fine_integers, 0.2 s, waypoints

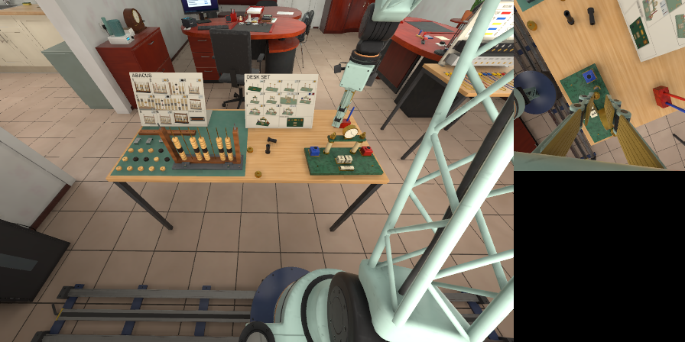R 720 -152 982, 0 -2 -100, 84 -54 1, 29. Base. Camera 56 211 1447, 62 1 -79, 1 -100 0
71978,-15168,98181,27468,14987,-152,2897,0,0,0

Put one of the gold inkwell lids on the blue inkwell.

72230,-9865,96581,28299,13722,-33,2898,2,-4,1
